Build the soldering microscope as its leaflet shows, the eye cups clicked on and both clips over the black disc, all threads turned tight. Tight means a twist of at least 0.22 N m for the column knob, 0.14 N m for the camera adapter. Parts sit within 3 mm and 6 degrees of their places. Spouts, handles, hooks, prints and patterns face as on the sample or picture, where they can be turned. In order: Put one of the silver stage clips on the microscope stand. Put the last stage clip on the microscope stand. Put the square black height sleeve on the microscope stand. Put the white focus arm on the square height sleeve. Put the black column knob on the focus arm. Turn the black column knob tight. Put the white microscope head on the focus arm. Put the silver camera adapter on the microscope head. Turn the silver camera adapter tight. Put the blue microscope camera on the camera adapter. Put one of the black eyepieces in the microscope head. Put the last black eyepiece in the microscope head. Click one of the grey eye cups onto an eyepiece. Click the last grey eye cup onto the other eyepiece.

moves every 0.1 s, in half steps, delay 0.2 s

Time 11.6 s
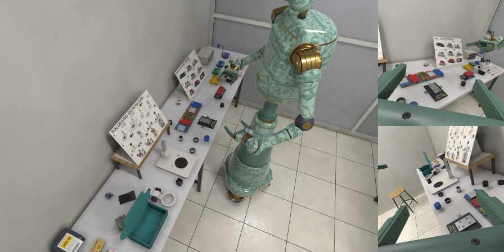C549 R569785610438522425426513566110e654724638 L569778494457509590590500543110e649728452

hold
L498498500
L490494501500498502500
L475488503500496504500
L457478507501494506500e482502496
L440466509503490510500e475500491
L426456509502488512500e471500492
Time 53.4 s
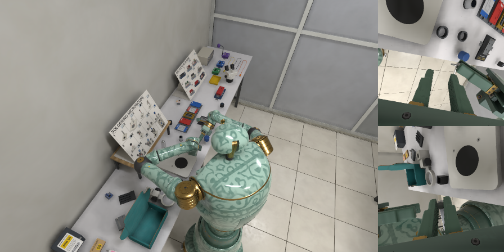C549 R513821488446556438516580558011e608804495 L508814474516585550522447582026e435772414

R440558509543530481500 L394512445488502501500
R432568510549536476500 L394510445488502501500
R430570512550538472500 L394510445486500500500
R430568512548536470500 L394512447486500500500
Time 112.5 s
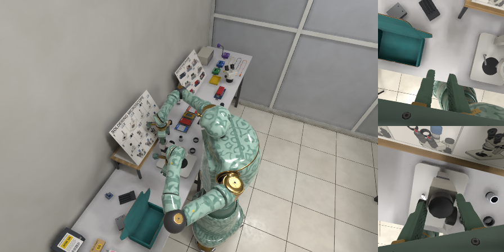C549 R456815490500600499486501599049e486765556 L466780409473595512540500592021e483739331

R500498500500390500500
R500500500502390500500
R500500498502402502500
R502498498500420502500
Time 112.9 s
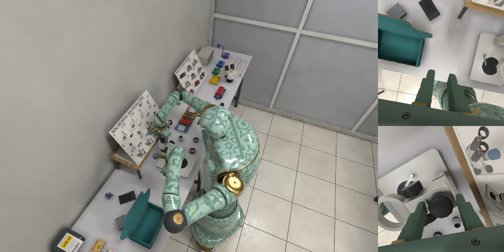C549 R456815490500600499416500555049e486768556 L466780409473595512540500592021e483739331

R502498500500448500500
R500500502500478500460
R500500500500496500460
R500500500500500500463
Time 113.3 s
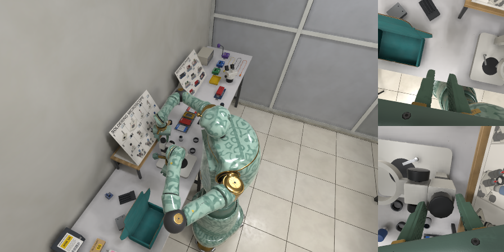C549 R456814490500600499400500506049e486770556 L466780409473595512540500592021e483739331

hold
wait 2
R500500500500548500500
R500500500500596500500
R500500500498610500500
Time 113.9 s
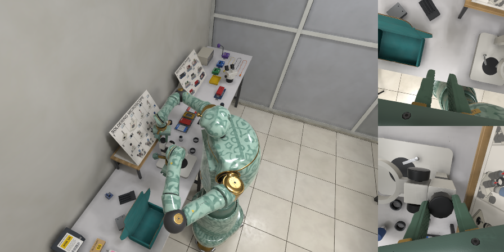C549 R456815490500600499400500506037e486770556 L466780409473595512540500592021e483739331

R500500500498610500500
R500500500498610498500
R500500500498610498500
R500500500496610498500
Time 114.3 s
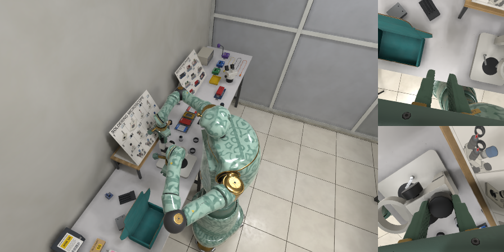C549 R456815490499600500433500574037e486767556 L466780409473595512540500592021e483739331

R500500500496612500500
R500500500496612500500
R500500498496610500500
R500500498496612500500
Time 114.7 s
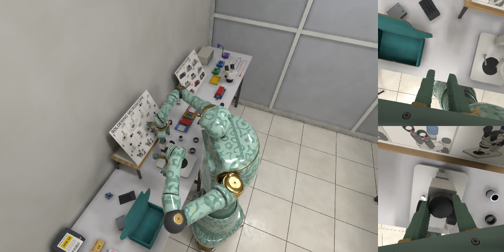C549 R456815490499600501511500599037e485763556 L466780409473595512540500592021e483739331

R500500498496612501500
R500500498496610501500
R500500498496610501500
R500500498496610501500
